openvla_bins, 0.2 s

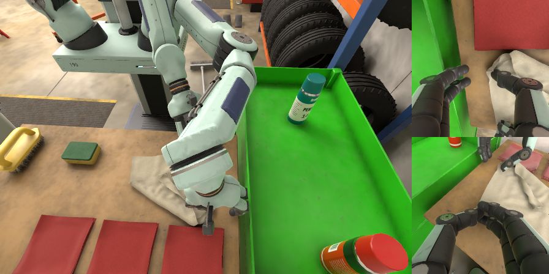R -13 28 626, 34 92 18, -89 38 -27, 0, tips 0 -3 173, 15 3 176, -15 3 175. L 36 178 512, 17 54 83, -98 7 16, 44, tips 0 34 177, 15 -33 178, -15 -33 178. Camera 1345, -2 -60 -80

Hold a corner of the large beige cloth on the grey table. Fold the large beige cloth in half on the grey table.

128 128 128 128 128 128 0 128 128 128 128 128 128 128 128 128 129 133 124 128 128 128 76 128 128 128 128 128 128 128 128 128
